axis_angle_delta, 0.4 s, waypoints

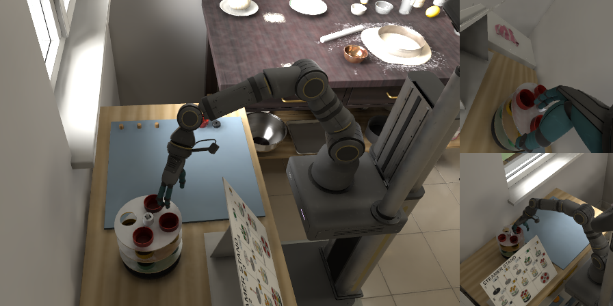R 566 116 211, -3 3 -100, 60 80 0, 64, tips 12 1 104, 18 78 105, 3 78 105. Base. Camera 588 807 1095, -16 -68 -72, -99 15 8

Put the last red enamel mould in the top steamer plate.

position: -5.5 -17.7 -2.4; rotation: -0.62 -0.78 0.00 10.2; gripper: 6.5; thumb: 0.0 0.0 0.0; index: -0.1 0.0 0.0; middle: 0.0 0.0 0.0
base: 0.0 0.0 0.0
